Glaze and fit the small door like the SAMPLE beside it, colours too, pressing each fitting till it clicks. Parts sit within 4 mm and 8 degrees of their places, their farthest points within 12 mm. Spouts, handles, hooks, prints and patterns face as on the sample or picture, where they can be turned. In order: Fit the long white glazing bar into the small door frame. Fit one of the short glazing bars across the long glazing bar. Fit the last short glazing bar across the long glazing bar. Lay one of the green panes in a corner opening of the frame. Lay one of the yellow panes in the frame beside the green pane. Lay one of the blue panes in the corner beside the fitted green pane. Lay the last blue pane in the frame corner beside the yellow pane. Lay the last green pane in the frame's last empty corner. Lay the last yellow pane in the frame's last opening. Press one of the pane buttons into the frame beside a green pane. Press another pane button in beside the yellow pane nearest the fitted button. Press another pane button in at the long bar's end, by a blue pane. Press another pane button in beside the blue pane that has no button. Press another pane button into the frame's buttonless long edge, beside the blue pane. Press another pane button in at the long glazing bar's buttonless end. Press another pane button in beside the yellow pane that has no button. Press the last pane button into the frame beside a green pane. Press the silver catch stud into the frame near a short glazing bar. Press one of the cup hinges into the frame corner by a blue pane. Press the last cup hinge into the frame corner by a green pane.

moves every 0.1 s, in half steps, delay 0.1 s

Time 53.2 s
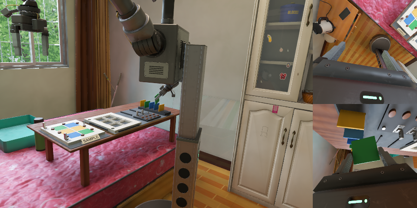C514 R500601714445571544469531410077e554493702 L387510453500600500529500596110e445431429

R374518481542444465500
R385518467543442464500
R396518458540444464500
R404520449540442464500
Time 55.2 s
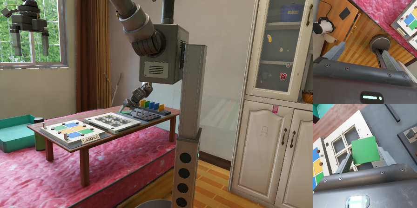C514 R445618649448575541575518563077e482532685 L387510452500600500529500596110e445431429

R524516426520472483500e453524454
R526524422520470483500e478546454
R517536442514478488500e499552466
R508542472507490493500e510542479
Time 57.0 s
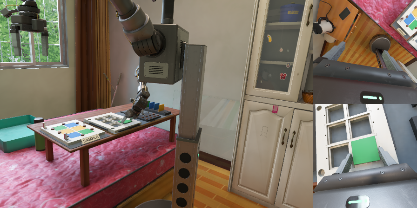C514 R450630633448575541562500578077e475543673 L387510452500600500529500596110e445431429

hold
hold
hold
R500500500500500500510
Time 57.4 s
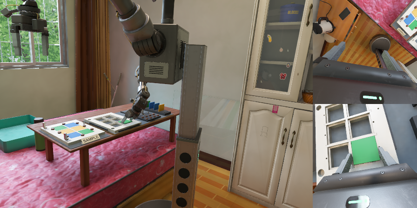C514 R450630633448575541562500578077e475543673 L387510453500600500529500596110e445431429

R500500500500500500509
hold
R501498501
R501494501500500500506e506498506
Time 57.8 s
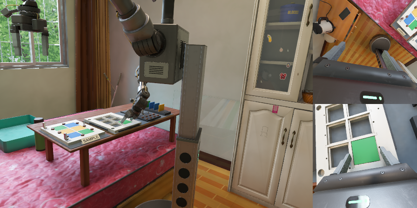C514 R450630633448575541562500578086e475543673 L387510453500600500529500596110e445431429

R500488500e507496510
R500486500e507496510
Re503498506
hold
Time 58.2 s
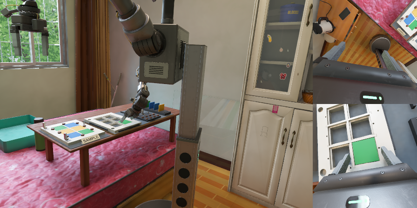C514 R450628633448575541562500578092e477542675 L387510453500600500529500596110e445431429

hold
hold
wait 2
R500478503e510492513
R499458510497504503506e523484528
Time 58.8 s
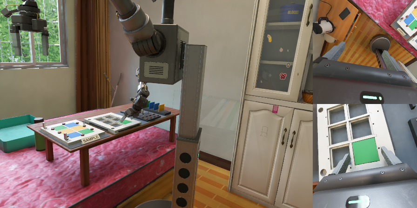C514 R450627633449575541562500578092e477542675 L387510452500600500529500596110e445431429

R492452540489516512500e535466548
R488458572479530519500e535444559
R485460605471544525500e525412566
R486460623464554529500
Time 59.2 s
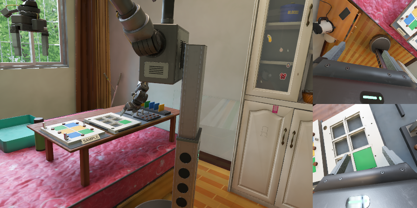C514 R448618646448575541574516565098e483531686 L387510452500600500529500596110e445431429

R493464619462554530500
R505470607464552529500e536424546
R516474596465552530500e584460548
R530476599461556532500e642490554
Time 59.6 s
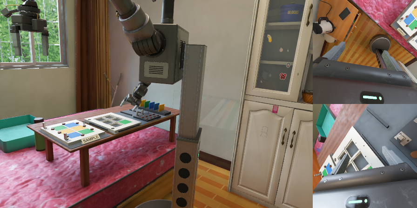C514 R448612668448575541585545527098e492516697 L387511452500600500529500596110e445431429

R537478597460558536500e662494545
R543480594460558536500e656490531
R548482588461558535500e640482519
R552482584458558535500e625476509
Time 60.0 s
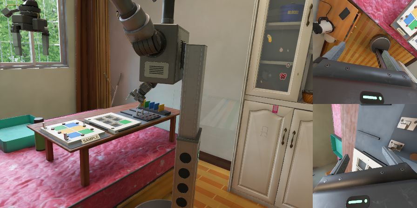C514 R455608684446574542575564484098e515515703 L388510453500600500529500596110e445431429

R556484580458558535500
R561486578458558535500
R566488572458558535500
R570490571458558535500
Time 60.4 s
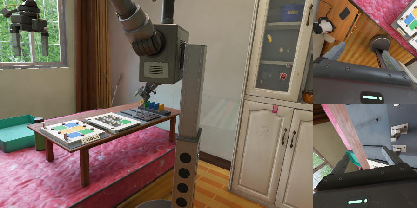C514 R468605701446573542539566436098e540506704 L387510452500600500529500596110e445431429

R577492567457558536500
R580494558457558536500
R591500552458558535500
R598502545458558535500
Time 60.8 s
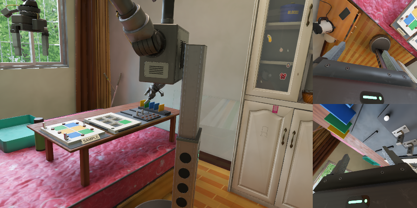C514 R484604714445572543493547412098e551499702 L387510453500600500529500596110e445431429

R611508535457558536500
R625512526457558536500
R623518516461552532500
R609520511468544527500
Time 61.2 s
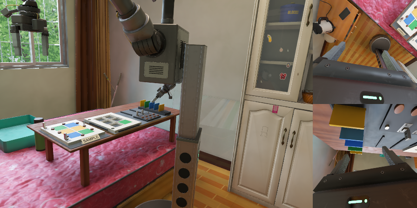C514 R508606719445571543451515414098e556496701 L387510453500600500529500596110e445431429

R576530504478532520500
R542542502486518512500
R516540501e483544500 Le499500501
R504522501499502501500
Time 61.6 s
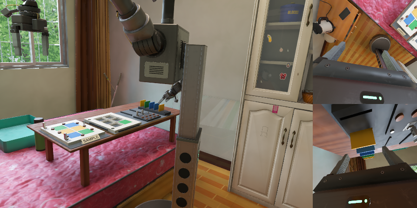C514 R518613720444571543438499421098e553503702 L387510453500600500529500596110e445431429

hold
hold
hold
hold
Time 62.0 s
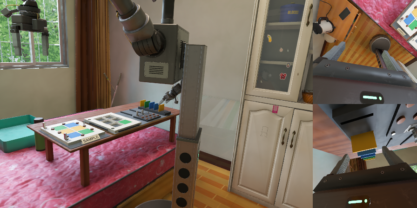C514 R519614720444571544438499422098e553504701 L387510452500600500529500596110e445431429

hold
hold
hold
hold
R499518501
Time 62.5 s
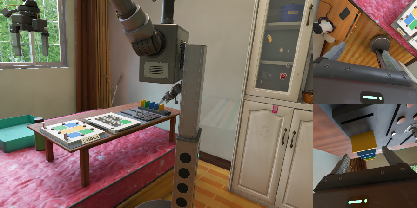C514 R519614720444571544438499422098e553504701 L387510453500600500529500596110e445431429

R497538503
R499550501
R500544503
R500528500
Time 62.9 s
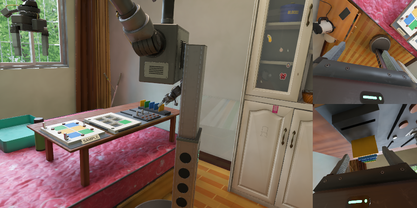C514 R518621720444571544438499422098e550512701 L387510453500600500529500596110e445431429

hold
R500500497
R501500499500500500475
hold
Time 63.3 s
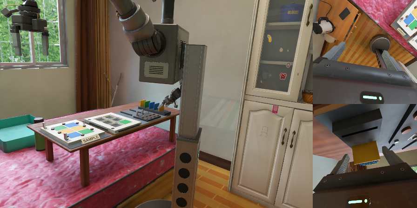C514 R518623720444571544438499422098e550514700 L387510452500600500529500596110e445431429

hold
hold
hold
hold
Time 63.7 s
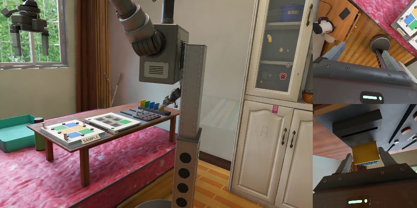C514 R519623720444571544438499422077e550514700 L387510453500600500529500596110e445431429

hold
hold
R500476500
R500450500
R500430500
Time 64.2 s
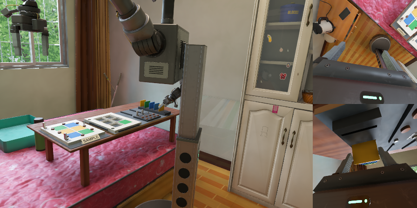C514 R519620720444571544438499422077e550513701 L387510453500600500529500596110e445431429

R499424499501498499500
R483424495508490494500
R460432489514480488500
R428452480527466478500
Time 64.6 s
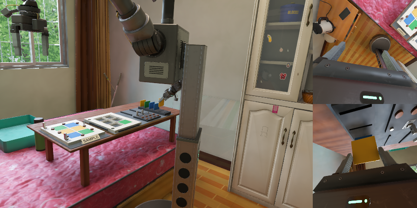C514 R515604719445571544443506418077e556495701 L387510452500600500529500596110e445431429

R403472473536454471500
R390486464540444467500
R390492458542442465500
R397496454543442464500
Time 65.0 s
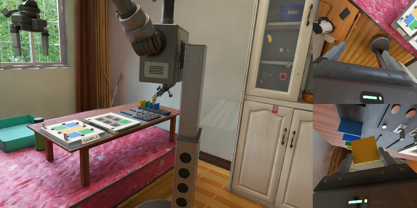C514 R495601713445571543478537410077e555494701 L387510453500600500529500596110e445431429

R404500449543442464500
R411504445543442464500
R414506442542442465500
R417510439542442465500
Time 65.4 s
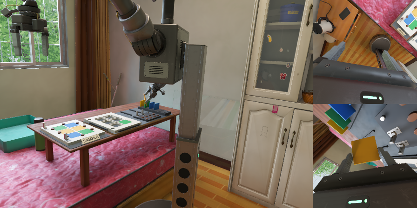C514 R477601702446572543524562426077e548502703 L387510453500600500529500596110e445431429

R420512436543442464500
R421514435543442464500
R424514435542442465500e429556498
R427516432542440465500
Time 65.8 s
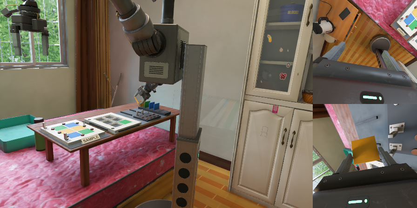C514 R461604690447573542563568463077e537514703 L387510453500600500529500596110e445431429

R427518429543440464500
R431522428543442464500
R434522425542440465500
R441526423540440464500
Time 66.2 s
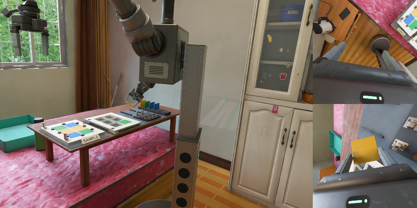C514 R447608676447574542584553512077e521525700 L387510453500600500529500596110e445431429

R443530417540440464500
R449534412542440465500
R457540409540442467500
R465544413536446468500
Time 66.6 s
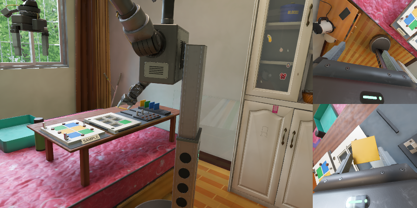C514 R437615659448574542578522558077e502535692 L387510453500600500529500596110e445431429

R472548420532452473500
R485550447521468481500
R491550472511482491500
R498536493
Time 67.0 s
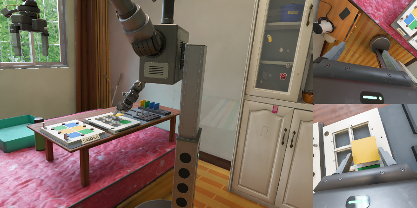C514 R433625647448575541563501577077e490542683 L387510452500600500529500596110e445431429

hold
hold
R503498500
hold
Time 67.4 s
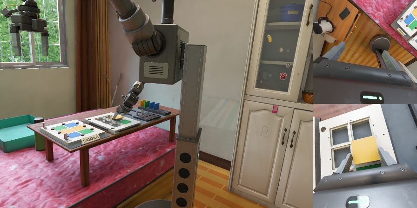C514 R433627647448575541563501578077e488542683 L387510453500600500529500596110e445431429

R500498500501500499500
R500500500
hold
hold
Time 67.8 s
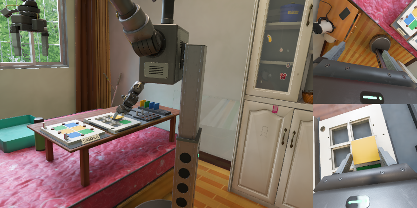C514 R433627647449575541563500578077e489543683 L387510453500600500529500596110e445431429

hold
R500508500
R501516501
R501518501
R503516500
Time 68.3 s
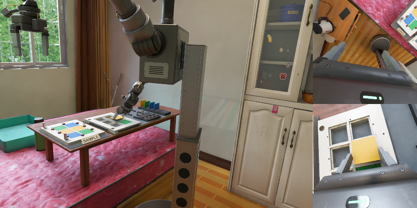C514 R433628647449575541563500578077e487542682 L387510453500600500529500596110e445431429

R501510499
hold
R500500500499500499500
hold
